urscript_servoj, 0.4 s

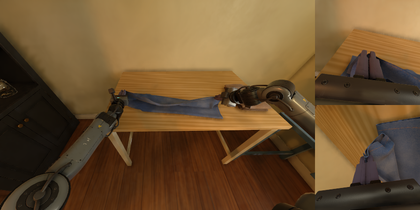R joints 120 106 -101 112 -65 -21 44, 452 -631 897, 69 -27 -67, -41 62 -67, 4. L joints 90 -9 -124 38 4 -17 -59, 827 -145 894, 87 -48 -13, -49 -87 0, 6. Torso joints 277. Base. Head -32 45. Camera 229 -43 1333, 60 -37 -71, -53 -85 0
servoj([2.0881, 1.8551, -1.7666, 1.9541, -1.1332, -0.3716, 0.7724]) # right
rq_move(244) # right
servoj([1.5778, -0.1575, -2.1606, 0.6585, 0.0757, -0.2881, -1.0366]) # left
rq_move(238) # left
set_torso([0.277])
set_base([0.000, 0.000, 0.0000])
set_head([-0.5582, 0.7849])

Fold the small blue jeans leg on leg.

servoj([2.1091, 1.8622, -1.8378, 1.9350, -1.0707, -0.3891, 0.7282]) # right
rq_move(254) # right
servoj([1.5587, -0.1456, -2.0973, 0.6642, 0.0721, -0.2894, -1.1054]) # left
rq_move(235) # left
set_base([0.000, 0.000, 0.0001])
set_head([-0.5558, 0.7850])
